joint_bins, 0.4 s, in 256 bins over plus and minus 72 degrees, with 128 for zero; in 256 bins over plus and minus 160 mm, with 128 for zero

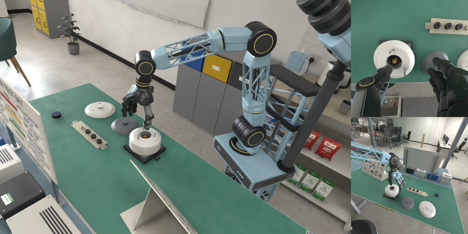R joints 5 9 -9 102 -2 66 53, 622 -148 165, 4 -6 -100, 40 -91 7, 91, tips 0 -57 182, 30 67 183, 0 57 183, -30 68 183. Torso joints 292. Base. Camera 904 725 826, -39 -72 -57, -91 40 12

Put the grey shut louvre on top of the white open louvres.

128 128 128 128 128 128 128 255 128 119 125 128 145 118 128 139 126 128 146 117 128 128 128 128
